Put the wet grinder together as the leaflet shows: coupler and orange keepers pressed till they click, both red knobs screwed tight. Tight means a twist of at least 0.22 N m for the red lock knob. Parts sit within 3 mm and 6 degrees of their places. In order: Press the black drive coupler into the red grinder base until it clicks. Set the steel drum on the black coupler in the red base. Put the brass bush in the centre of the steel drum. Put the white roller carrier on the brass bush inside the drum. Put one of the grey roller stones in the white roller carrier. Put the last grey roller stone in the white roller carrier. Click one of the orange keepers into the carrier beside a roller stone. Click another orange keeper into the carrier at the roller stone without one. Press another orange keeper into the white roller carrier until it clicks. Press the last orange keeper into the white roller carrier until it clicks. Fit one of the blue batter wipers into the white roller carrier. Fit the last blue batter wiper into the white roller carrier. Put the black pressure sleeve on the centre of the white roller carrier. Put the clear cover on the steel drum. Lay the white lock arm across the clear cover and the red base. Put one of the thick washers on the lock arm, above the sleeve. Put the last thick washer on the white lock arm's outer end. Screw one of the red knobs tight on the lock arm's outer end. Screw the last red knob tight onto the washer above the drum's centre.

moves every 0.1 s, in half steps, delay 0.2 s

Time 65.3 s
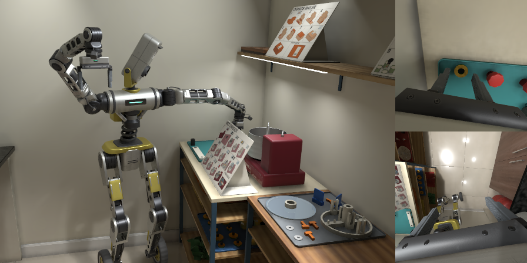C516 R391558624500600500413500450110e340534666 L570679839500600500506500400051e525594792

L500514500
L500508500
hold
hold
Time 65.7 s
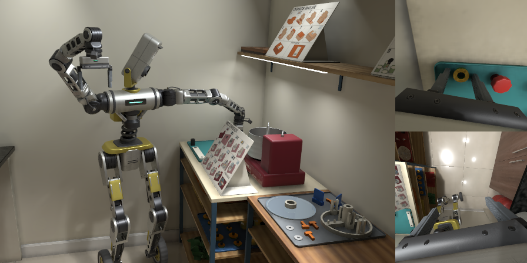C516 R391558624500600500413500450110e340534666 L570683839500600500505500400051e523596795

hold
L500500498500500500460
L500500498500500500460
L500500500500500500460
L500500500500500500490
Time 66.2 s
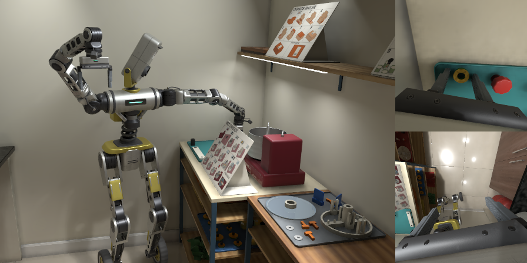C516 R391558624500600500413500450110e340534666 L570683839500600500505500400034e523596795

L500500500500500500490
L500500500500500500490
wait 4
L498480498
L496458494
